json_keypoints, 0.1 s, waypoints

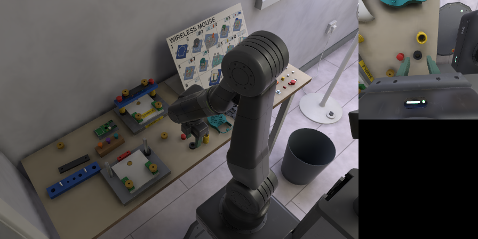R 354 -18 49, 0 0 -100, -100 -1 0, 44. Base. Camera -125 396 945, 51 -38 -77, -62 -79 -2
{"arm": {"points": [353.7, -17.4, 168.7, 385.8, -17.5, 48.7, 321.4, -17.8, 48.7]}, "base": [0.0, 0.0, 0.000]}

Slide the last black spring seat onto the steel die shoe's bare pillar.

{"arm": {"points": [353.1, -18.2, 156.5, 385.8, -18.1, 36.7, 321.4, -18.5, 36.4]}, "base": [0.3, 0.4, -0.001]}
